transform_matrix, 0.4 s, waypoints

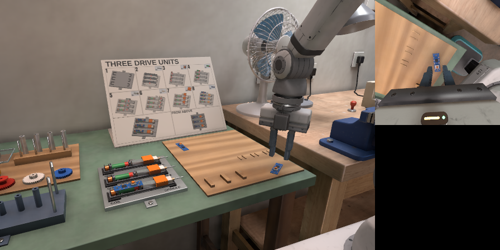R 365 0 894, 0 1 -100, -80 -61 -1, 26. Camera -95 420 1172, 89 -32 -33, -34 -94 0
matrix: 0.607 -0.795 0.004 0.365 -0.795 -0.607 0.006 0.000 -0.003 -0.007 -1.000 0.894; gripper: 0.026

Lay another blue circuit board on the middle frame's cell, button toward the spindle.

matrix: 0.607 -0.795 0.006 0.369 -0.795 -0.607 0.000 0.000 0.003 -0.005 -1.000 0.858
